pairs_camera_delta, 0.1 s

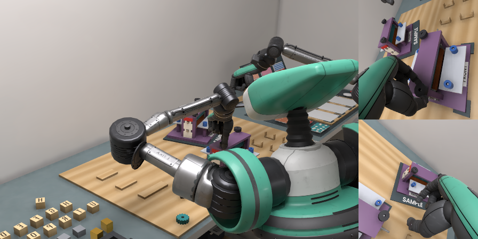R 220 -78 1619, -2 93 37, -80 -24 56, 20, tips 15 22 124, 15 71 125, 7 43 74, -10 40 66, -21 40 59. L 146 77 1492, -3 93 36, 0 36 -93, 12, tips 16 -28 124, 15 -64 126, 7 -45 63, -10 -43 56, -22 -42 51. Base. Camera 1566, 2 -93 -37

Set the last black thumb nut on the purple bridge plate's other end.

R: position x=+0 y=+0 z=+0 grip=-1 thumb thumb_x=+0 thumb_y=+0 thumb_z=+0 index index_x=+0 index_y=+0 index_z=+0 middle middle_x=+0 middle_y=+0 middle_z=+0 little little_x=+0 little_y=+0 little_z=+0 | L: position x=+0 y=+1 z=+0 rotation rx=-0.8 ry=+25.6 rz=+10.1 grip=-12 thumb thumb_x=+0 thumb_y=-5 thumb_z=-1 index index_x=+1 index_y=+6 index_z=-2 middle middle_x=+0 middle_y=+0 middle_z=+1 ring ring_x=+0 ring_y=+0 ring_z=+2 little little_x=+1 little_y=+0 little_z=+1 | base forward=+0 left=+0 turn_left=+0.0
